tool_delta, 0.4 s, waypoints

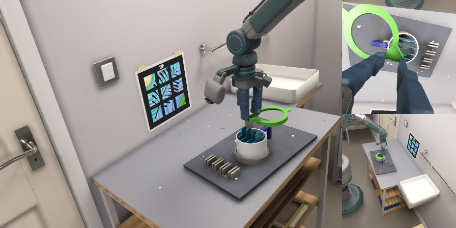R 173 464 858, -2 100 0, -85 -2 -53, 33. Camera 619, -7 44 90, 99 17 0

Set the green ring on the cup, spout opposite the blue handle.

R517582512503506449490
